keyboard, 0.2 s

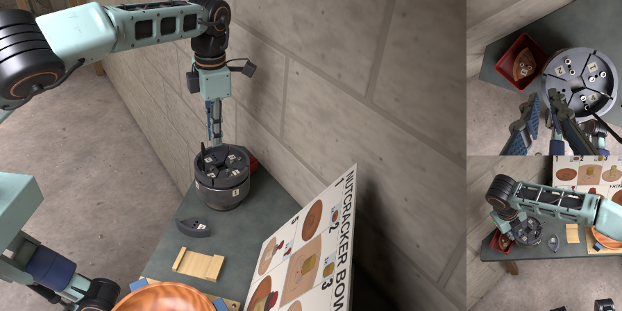R -52 528 736, 0 100 0, 32 0 -95, 17. Base. Camera 674, -1 62 78, 100 1 0

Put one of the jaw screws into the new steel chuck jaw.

> d7 r5 w9 q12
